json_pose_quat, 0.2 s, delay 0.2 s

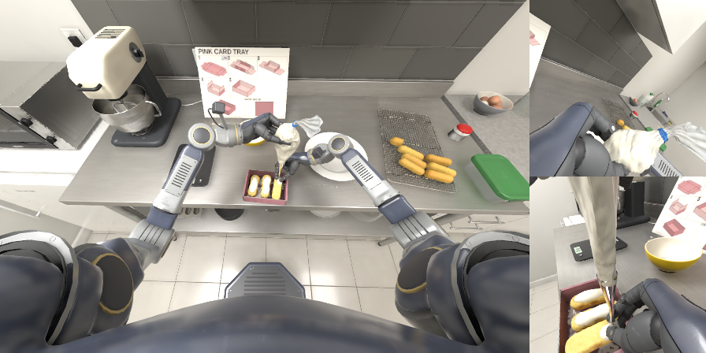R 460 -59 57, -45 46 -76, 71 71 0, 1, tips 16 39 125, 24 55 126, 6 54 125, -10 41 65, -22 40 58. L 470 -69 268, -36 -91 -19, -93 37 -4, 7, tips 13 -26 125, 24 -47 125, 6 -47 126, -10 -42 60, -21 -41 55. Base. Head 0 58. Camera 103 0 639, 53 0 -85, 0 -100 0
{"right": {"position": [0.460, -0.059, 0.057], "rotation": [0.316, -0.360, -0.868, -0.133], "gripper": 0.001, "thumb": [0.016, 0.039, 0.125], "index": [0.024, 0.055, 0.126], "middle": [0.006, 0.054, 0.125], "ring": [-0.010, 0.041, 0.065], "little": [-0.022, 0.040, 0.058]}, "left": {"position": [0.470, -0.069, 0.268], "rotation": [0.521, 0.421, -0.645, 0.369], "gripper": 0.007, "thumb": [0.013, -0.026, 0.125], "index": [0.024, -0.047, 0.125], "middle": [0.006, -0.047, 0.126], "ring": [-0.010, -0.042, 0.060], "little": [-0.021, -0.041, 0.055]}, "base": [0.000, 0.000, 0.000], "head": [0.000, 1.013]}

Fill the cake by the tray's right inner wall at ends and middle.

{"right": {"position": [0.460, -0.059, 0.071], "rotation": [0.317, -0.360, -0.868, -0.132], "gripper": 0.000, "thumb": [0.016, 0.040, 0.124], "index": [0.024, 0.054, 0.125], "middle": [0.007, 0.054, 0.125], "little": [-0.021, 0.039, 0.058]}, "left": {"position": [0.470, -0.069, 0.282], "rotation": [0.521, 0.421, -0.645, 0.368], "gripper": 0.000, "thumb": [0.016, -0.034, 0.124], "index": [0.023, -0.044, 0.124], "middle": [0.006, -0.043, 0.124], "ring": [-0.010, -0.042, 0.059]}}
